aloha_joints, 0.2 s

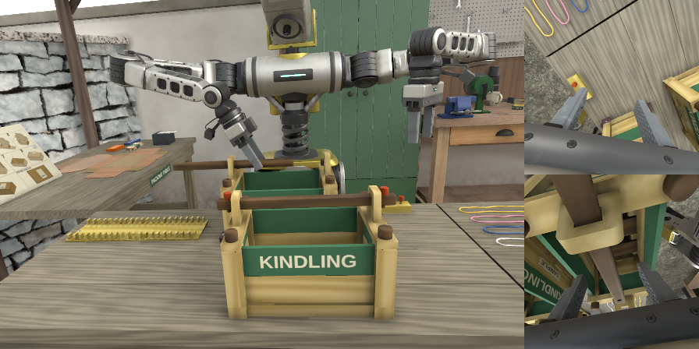R joints 110 59 -120 140 -85 46 -15, 287 -101 195, 0 48 -88, -100 1 1, 72. L joints 114 75 -104 125 -80 94 -82, 340 300 257, 0 0 -100, 74 -67 0, 67. Torso joints 457. Base. Camera 1173 2 433, -95 -10 -30, -9 99 -7
[1.985, 1.314, -1.819, 2.185, -1.397, 1.635, -1.439, 0.60, 1.916, 1.027, -2.089, 2.436, -1.489, 0.809, -0.261, 0.66, 0.457, 0.000, 0.000, 0.000]

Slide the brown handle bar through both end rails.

[1.985, 1.314, -1.820, 2.185, -1.396, 1.634, -1.440, 0.60, 1.900, 0.953, -2.068, 2.426, -1.520, 0.789, -0.181, 0.41, 0.457, 0.000, 0.000, 0.000]
